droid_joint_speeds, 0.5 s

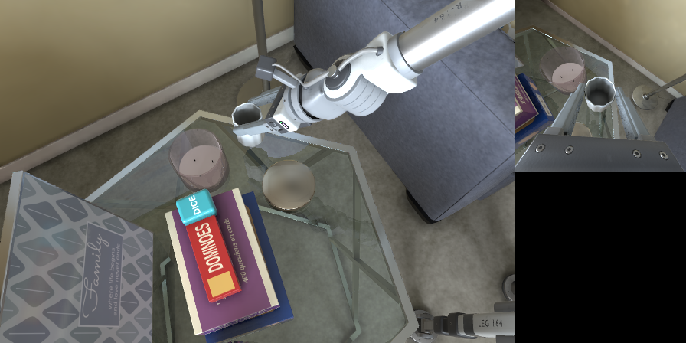R joints 44 61 33 90 -134 16 -74, 685 -246 716, 68 -18 -71, -25 -97 0, 52. Torso joints 159. Camera 555 101 1292, 15 -38 -91, -98 -17 -9

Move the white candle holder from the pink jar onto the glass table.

[0.04, 0.12, 0.05, -0.04, -0.13, 0.04, 0.02, 0.48, 0.000]
